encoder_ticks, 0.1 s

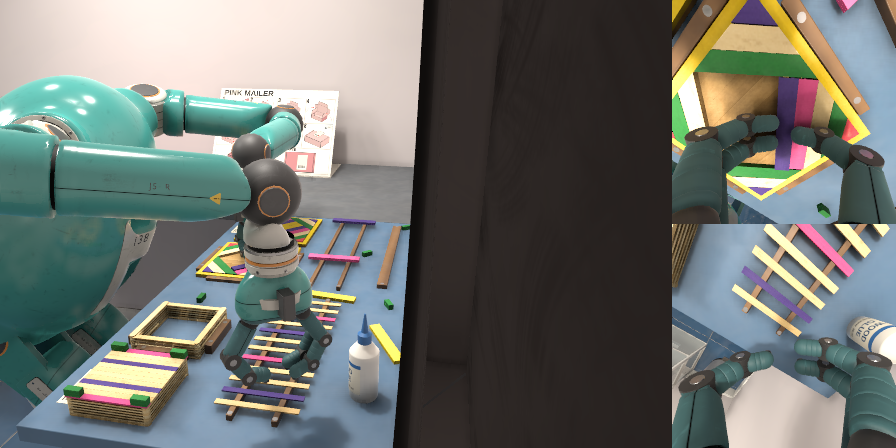R joints 71 104 -50 99 102 -80 -11, 456 -484 871, 1 1 -100, 88 47 1, 20, tips 0 -19 129, 12 18 131, -12 18 131. L joints 104 36 -74 117 -98 90 47, 365 -15 809, 0 0 -100, 56 -83 0, 12, tips 0 16 130, 12 -13 131, -12 -13 131. Torso joints 387. Base. Camera 522 -1040 1272, 1 94 -34, 100 -1 0
2852,3235,1474,3175,3212,1138,1920,20,0,-19,129,12,18,131,-12,18,131,3235,2455,1202,3374,938,3073,2580,12,0,16,130,12,-13,131,-12,-13,131,387,0,0,2048

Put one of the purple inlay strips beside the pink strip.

2852,3235,1474,3175,3212,1138,1920,20,0,-19,129,12,17,131,-12,18,131,3236,2455,1202,3374,938,3073,2582,14,0,18,130,12,-15,131,-12,-15,131,386,0,0,2048
